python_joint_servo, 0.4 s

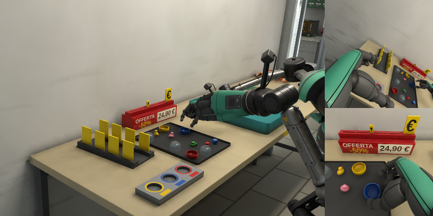R joints 57 101 -66 114 42 -39 116, 506 -499 910, 50 27 -82, 48 -87 1, 40, tips 15 9 124, 15 84 125, 6 44 74, -10 40 66, -21 39 60. L joints 60 36 -13 110 83 -77 65, 512 88 1190, -13 -89 -43, -99 11 5, 96, tips 15 12 123, 21 -106 124, 4 -106 125, -13 -107 122, -28 -104 102. Torso joints 221. Base. Camera 749 994 1480, -8 -94 -32, -100 7 5
right.servo_j([0.988, 1.768, -1.149, 1.982, 0.738, -0.681, 2.033])
right.gripper.move(0.040)
right.move_thumb(0.015, 0.009, 0.124)
right.move_index(0.015, 0.084, 0.125)
right.move_middle(0.006, 0.044, 0.074)
right.move_ring(-0.010, 0.040, 0.066)
right.move_little(-0.021, 0.039, 0.060)
left.servo_j([1.042, 0.633, -0.228, 1.921, 1.446, -1.352, 1.141])
left.gripper.move(0.096)
left.move_thumb(0.015, 0.012, 0.123)
left.move_index(0.021, -0.106, 0.124)
left.move_middle(0.004, -0.106, 0.125)
left.move_ring(-0.013, -0.107, 0.122)
left.move_little(-0.028, -0.104, 0.102)
torso.move(0.221)
base.move(0.000, 0.000, 0.000)

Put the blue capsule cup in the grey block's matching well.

right.servo_j([0.966, 1.702, -1.180, 1.951, 0.632, -0.681, 2.115])
right.move_index(0.015, 0.085, 0.125)
right.move_middle(0.006, 0.044, 0.075)
right.move_ring(-0.010, 0.040, 0.065)
